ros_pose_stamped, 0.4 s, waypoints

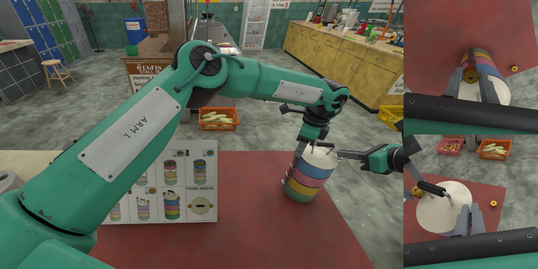R 675 -287 229, 58 58 -57, 70 -71 0, 5. L 648 -153 224, -1 0 -100, 96 -28 -1, 30. Base. Camera 136 25 643, 73 25 -63, 32 -95 0
right_pose: {position: {x: 0.6746, y: -0.2873, z: 0.2290}, orientation: {x: -0.821, y: -0.335, z: -0.428, w: 0.177}}
right_gripper: {position: 0.0049}
left_pose: {position: {x: 0.6475, y: -0.1532, z: 0.2241}, orientation: {x: -0.801, y: -0.599, z: 0.001, w: 0.004}}
left_gripper: {position: 0.0302}
base: {forward: 0.0000, left: 0.0000, turn_left: 0.000}

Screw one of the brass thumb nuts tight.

right_pose: {position: {x: 0.6751, y: -0.2881, z: 0.2286}, orientation: {x: -0.821, y: -0.334, z: -0.428, w: 0.176}}
right_gripper: {position: 0.0000}
left_pose: {position: {x: 0.6482, y: -0.1535, z: 0.2238}, orientation: {x: -0.805, y: -0.594, z: 0.002, w: 0.005}}
left_gripper: {position: 0.0002}
base: {forward: 0.0000, left: -0.0001, turn_left: 0.000}
